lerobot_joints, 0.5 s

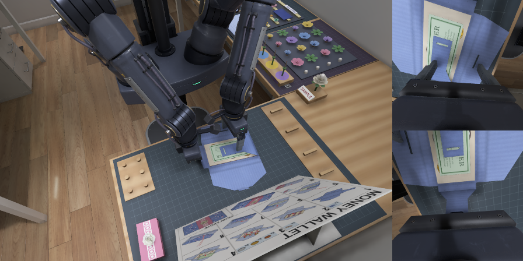R joints -18 52 -6 103 -16 27 -51, 452 -58 14, 2 14 -99, 98 -17 0, 0. L joints -15 49 -1 110 -42 30 -37, 430 88 19, 6 0 -100, -100 0 -6, 99. Torso joints 524. Base. Camera 799 -152 694, -54 16 -82, 38 92 -7
{"right_j1.pos": -17.7, "right_j2.pos": 52.3, "right_j3.pos": -5.6, "right_j4.pos": 103.2, "right_j5.pos": -16.4, "right_j6.pos": 27.4, "right_j7.pos": -51.2, "right_grip.pos": 0, "left_j1.pos": -15.4, "left_j2.pos": 49.2, "left_j3.pos": -0.8, "left_j4.pos": 109.7, "left_j5.pos": -42.4, "left_j6.pos": 29.7, "left_j7.pos": -36.9, "left_grip.pos": 90, "t1.pos": 524.3, "forward.pos": 0.0, "left.pos": 0.0, "turn_left.pos": 0.0}

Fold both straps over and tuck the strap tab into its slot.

{"right_j1.pos": -25.9, "right_j2.pos": 55.8, "right_j3.pos": -10.7, "right_j4.pos": 99.1, "right_j5.pos": -18.0, "right_j6.pos": 33.6, "right_j7.pos": -45.0, "right_grip.pos": 0, "left_j1.pos": -13.2, "left_j2.pos": 50.8, "left_j3.pos": 0.6, "left_j4.pos": 108.1, "left_j5.pos": -41.0, "left_j6.pos": 31.4, "left_j7.pos": -39.2, "left_grip.pos": 91, "t1.pos": 523.5, "forward.pos": 0.1, "left.pos": 0.0, "turn_left.pos": 0.0}
